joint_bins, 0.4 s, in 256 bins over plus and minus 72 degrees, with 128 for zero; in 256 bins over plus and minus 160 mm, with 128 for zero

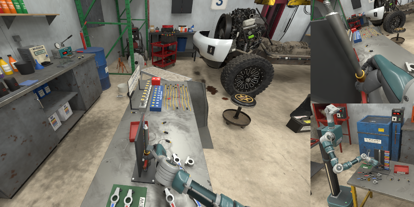R joints 34 27 -60 101 -4 -54 119, 597 37 911, 39 65 -65, 86 -51 1, 26, tips 15 18 125, 15 75 126, 6 43 74, -10 41 66, -21 39 60. Torso joints 767. Base. Camera 142 -3 1509, 84 0 -55, 0 -100 0

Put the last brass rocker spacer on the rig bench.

128 128 128 128 128 128 128 42 128 133 128 128 121 128 128 128 128 128 128 128 128 128 128 128 128 128 128
